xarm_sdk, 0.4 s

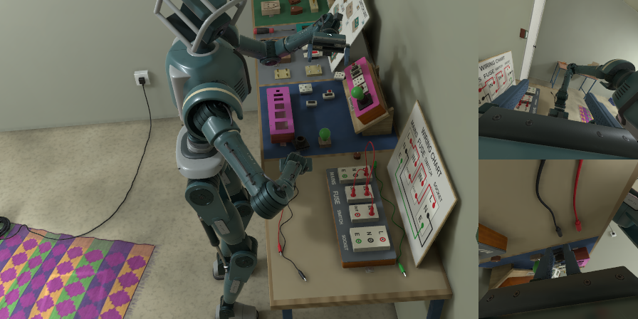R 302 -74 878, 6 69 -72, -100 8 0, 21. L 431 59 1230, -15 -99 -7, -98 14 14, 110. Base. Camera 200 -1568 2320, -5 73 -68, 100 -2 -9
right.set_servo_cartesian([302.5, -73.7, 878.2, -179.6, 43.8, -94.2])
right.set_gripper_position(161)
left.set_servo_cartesian([431.2, 59.4, 1229.8, 117.1, -81.2, -35.6])
left.set_gripper_position(850)
base.move(0.0, 0.0, 0.0)

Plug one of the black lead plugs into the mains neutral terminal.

right.set_servo_cartesian([298.7, -66.0, 859.9, -180.2, 44.8, -91.8])
left.set_servo_cartesian([430.8, 59.3, 1229.5, 117.0, -81.2, -35.5])
base.move(0.1, 0.0, 0.0)
